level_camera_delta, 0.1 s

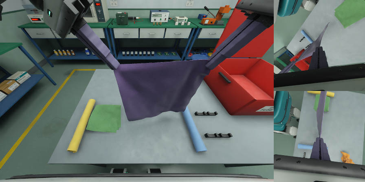R 221 148 243, -38 93 0, 0 0 100, 2. L -70 150 243, 54 84 0, -71 46 53, 2. Base. Head 0 48. Camera 1299, 0 74 67, 100 0 0

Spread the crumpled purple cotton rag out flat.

R500501500500500500499 L500500500500500500498 B500500500
